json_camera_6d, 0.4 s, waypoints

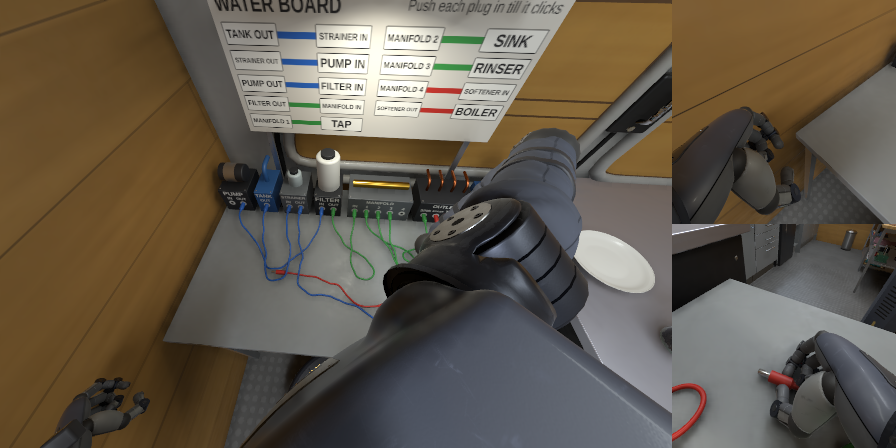R 373 237 700, 50 49 71, 4 81 -58, 2, tips 18 34 106, 18 58 108, 7 44 67, -10 41 59, -21 40 53. L -394 327 445, 21 14 97, 90 35 -25, 14, tips 17 -27 106, 17 -67 108, 7 -43 75, -10 -40 66, -22 -39 59. Base. Head -43 54. Camera 704, 0 -58 -81
{"right": {"position": [0.373, 0.237, 0.700], "rotation": [0.865, -0.322, -0.386, 0.041, 0.810, -0.585], "gripper": 0.002, "thumb": [0.018, 0.034, 0.106], "index": [0.018, 0.058, 0.108], "middle": [0.007, 0.044, 0.067], "ring": [-0.010, 0.041, 0.059], "little": [-0.021, 0.040, 0.053]}, "left": {"position": [-0.394, 0.327, 0.445], "rotation": [0.373, -0.926, 0.053, 0.903, 0.349, -0.252], "gripper": 0.014, "thumb": [0.017, -0.027, 0.106], "index": [0.017, -0.067, 0.108], "middle": [0.007, -0.043, 0.075], "ring": [-0.010, -0.040, 0.066], "little": [-0.022, -0.039, 0.059]}, "base": [0.000, 0.000, 0.000], "head": [-0.753, 0.948]}

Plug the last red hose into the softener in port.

{"right": {"position": [0.384, 0.204, 0.655], "rotation": [0.863, -0.354, -0.360, 0.088, 0.808, -0.583], "gripper": 0.000, "thumb": [0.018, 0.038, 0.104], "index": [0.019, 0.050, 0.104], "middle": [0.007, 0.045, 0.063], "ring": [-0.010, 0.042, 0.057], "little": [-0.021, 0.041, 0.051]}, "left": {"position": [-0.394, 0.327, 0.445], "rotation": [0.373, -0.926, 0.053, 0.903, 0.349, -0.252], "gripper": 0.014, "thumb": [0.017, -0.027, 0.106], "index": [0.017, -0.066, 0.108], "middle": [0.007, -0.043, 0.075], "ring": [-0.010, -0.040, 0.066], "little": [-0.021, -0.039, 0.059]}, "base": [0.000, 0.000, 0.000], "head": [-0.750, 0.948]}
